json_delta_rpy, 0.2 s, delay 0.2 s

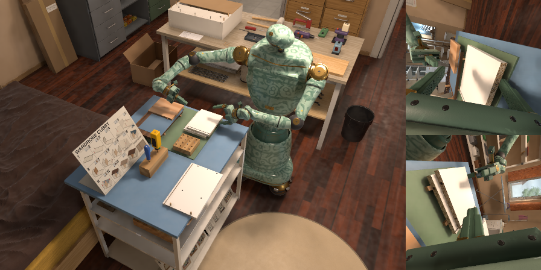R 406 -482 149, 5 93 -35, 3 35 94, 0. L 359 -274 87, -2 -91 -42, 4 42 -91, 110. Base. Camera 1967 381 1562, -65 -31 -69, -43 90 0

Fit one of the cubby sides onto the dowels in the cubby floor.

{"left": {"position": {"x": -0.5, "y": 0.0, "z": 7.3}, "rotation": {"roll": -5.1, "pitch": 0.1, "yaw": -0.3}}}
